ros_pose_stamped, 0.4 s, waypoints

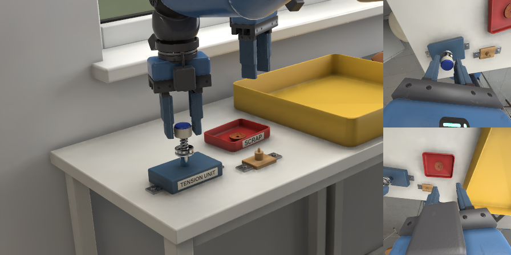R 547 -258 143, 0 0 -100, 0 -100 0, 44. L 572 -40 94, 0 0 -100, -68 -73 0, 37. Base. Camera 0 780 472, 52 -78 -35, -84 -54 -5
right_pose: {position: {x: 0.5467, y: -0.2583, z: 0.1434}, orientation: {x: 1.000, y: 0.000, z: -0.001, w: 0.000}}
right_gripper: {position: 0.0440}
left_pose: {position: {x: 0.5721, y: -0.0401, z: 0.0945}, orientation: {x: 0.931, y: -0.365, z: 0.000, w: 0.001}}
left_gripper: {position: 0.0366}
base: {forward: 0.0000, left: 0.0000, turn_left: 0.000}

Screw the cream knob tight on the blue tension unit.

right_pose: {position: {x: 0.5467, y: -0.2582, z: 0.1434}, orientation: {x: 1.000, y: 0.000, z: 0.000, w: 0.000}}
left_pose: {position: {x: 0.5723, y: -0.0402, z: 0.0941}, orientation: {x: 0.931, y: -0.365, z: 0.000, w: 0.001}}
left_gripper: {position: 0.0000}
base: {forward: -0.0001, left: 0.0000, turn_left: 0.000}
